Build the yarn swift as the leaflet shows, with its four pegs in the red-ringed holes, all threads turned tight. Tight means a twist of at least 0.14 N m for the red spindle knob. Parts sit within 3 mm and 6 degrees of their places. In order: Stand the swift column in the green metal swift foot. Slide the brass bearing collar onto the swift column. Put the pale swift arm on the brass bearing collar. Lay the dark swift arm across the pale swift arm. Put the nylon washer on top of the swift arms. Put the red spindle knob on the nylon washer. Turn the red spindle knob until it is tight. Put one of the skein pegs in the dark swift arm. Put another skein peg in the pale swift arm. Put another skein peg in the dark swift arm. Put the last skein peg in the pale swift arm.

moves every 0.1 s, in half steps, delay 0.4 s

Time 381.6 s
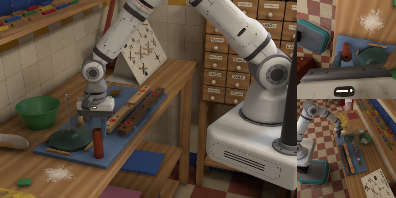C524 R457660536500600500401500510029e521534539

R500452500500504500500
R499426504500508500500
R495410509500510500500
R489408514500510500500
R482412519500510500500
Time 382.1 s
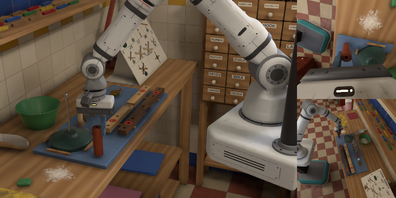C524 R457655536500600500401500512029e523531539

R477418528500510500500
R471424536500510500500
R466430542500510500500
R459436549500510500500
R454442555500510500500
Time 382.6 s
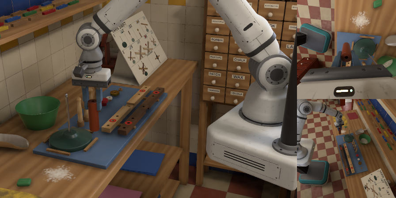C524 R454632541499600500402499521029e532523541

R447448562500510500500
R444448565500512500500
R448452564501512501500
R456462555501510501500
R469482539
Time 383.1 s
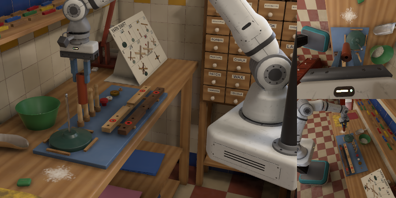C524 R442615554499600500404500530029e530525547

R481504523500504500500
R492514509
hold
hold
hold
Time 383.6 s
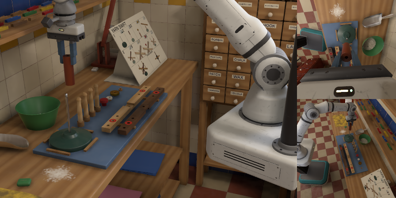C524 R432608567499600500407499537029e523532553

hold
R495502485
R491506472
R489512471
R492518479
R497522489
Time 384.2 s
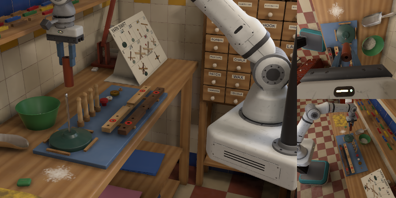C524 R432609567499600500407499537029e522533552

R500526494
R500526497
R500524500
hold
hold
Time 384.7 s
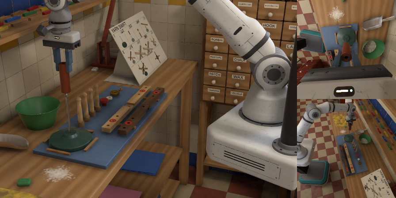C524 R430614561499600500407499537029e520535550

R500498500
hold
R500502500
R501516499
R501534499
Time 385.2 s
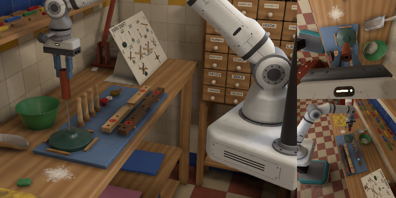C524 R430618561499600500407499537029e519535550

R500558500
R500578500
R500592500
R500594500
R500584500
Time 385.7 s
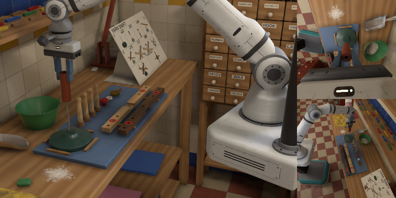C524 R430622561499600500407499537029e518537551

R501570501
R500548500
R501530499
R501512499
hold
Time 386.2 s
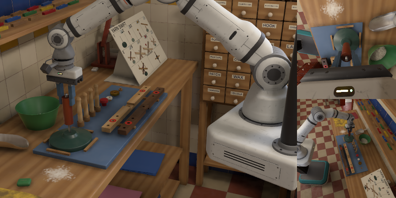C524 R430645561499600500407499537029e511545551

hold
R500502500500500497533
hold
R500502500500500500500
hold
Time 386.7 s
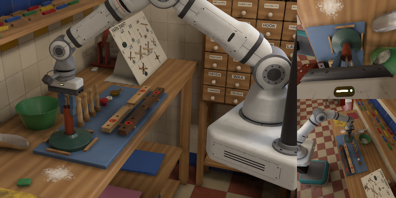C524 R430651561499600500407499537029e510546551

hold
hold
R500496500
R501482501
R503464503
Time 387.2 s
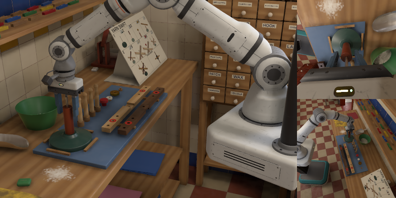C524 R430651561499600500407499537060e510547551

R506448514
R509442531
R519460559
R527484583
R533500597
